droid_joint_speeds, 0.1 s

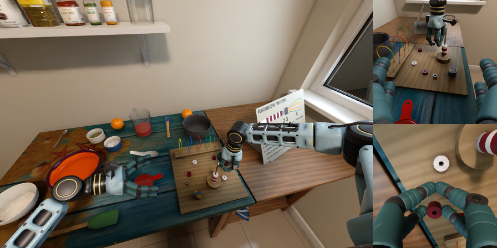R joints 93 59 -117 101 86 -65 -27, 458 -291 811, 1 0 -100, 34 94 0, 0, tips 19 -5 131, 19 7 132, -19 16 131, -19 -18 131. L joints 7 42 -23 115 105 -54 25, 416 48 937, 14 -96 -26, -99 -14 0, 112, tips 19 66 131, 19 -66 131, -19 -66 131, -19 66 131. Torso joints 678. Base. Camera 136 -20 1388, 74 -17 -65, -22 -97 0

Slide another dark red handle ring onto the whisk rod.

[0.57, 0.17, 0.03, 0.27, 0.31, -0.48, -0.02, 1.00, 0.000, 0.000, 0.000, 0.000, 0.000, 0.000, 0.000, 0.000, 0.000, 0.000, 0.000, 0.000, 0.00, 0.00, 0.00, 0.00, 0.00, 0.00, 0.01, 0.00, 0.000, 0.000, 0.000, 0.000, 0.000, 0.000, 0.000, 0.000, 0.000, 0.000, 0.000, 0.000, -0.002, 0.000, 0.000, 0.00]
